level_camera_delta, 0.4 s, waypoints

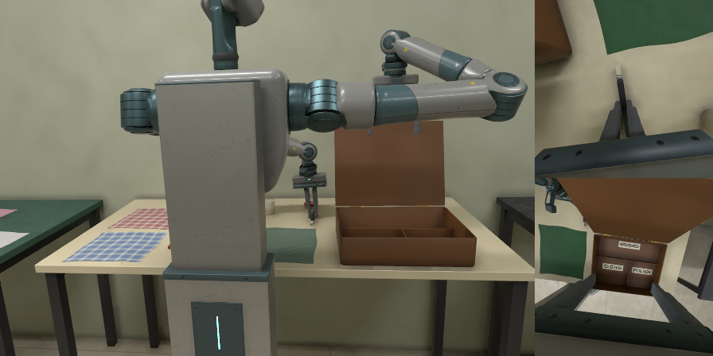R 383 157 1260, 0 100 0, 99 0 -13, 128. L 162 519 1549, 8 100 -1, -98 8 18, 13. Base. Camera 535, -1 23 97, 100 4 0

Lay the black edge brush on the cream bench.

R500500500500500500500 L475445481500483500496 B500500500
